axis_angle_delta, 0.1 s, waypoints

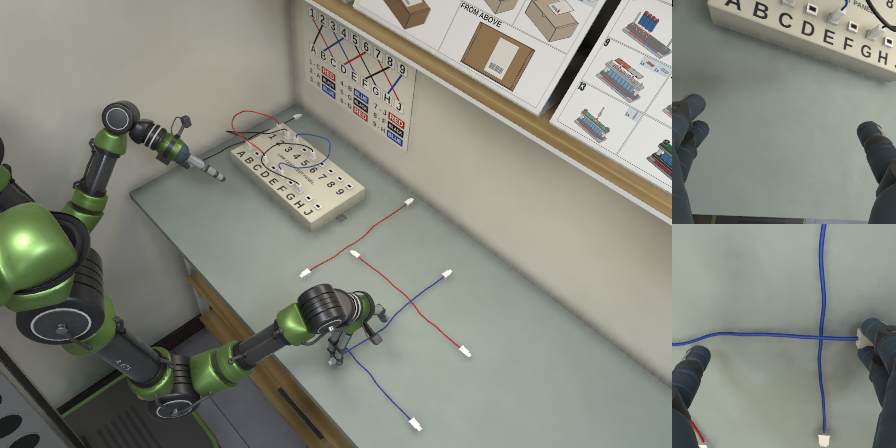R 544 -397 35, 14 -1 -99, -99 5 -14, 121, tips 0 -70 145, 12 69 147, -12 69 147. L 529 178 143, 52 -14 -84, 11 -97 23, 122, tips 0 70 146, 12 -69 147, -12 -69 146. Base. Camera 53 -881 1218, 43 49 -76, 75 -66 0

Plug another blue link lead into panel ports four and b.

right position: -0.2 0.1 -1.8; gripper: 12.2; index: 0.0 0.0 -0.1; middle: 0.0 0.0 0.0
left position: 0.0 0.1 0.0; rotation: -0.23 -0.97 0.02 0.4; gripper: 12.2; thumb: 0.0 0.0 0.0; index: 0.0 0.1 0.0; middle: 0.0 0.0 0.0
base: 0.0 0.0 0.0
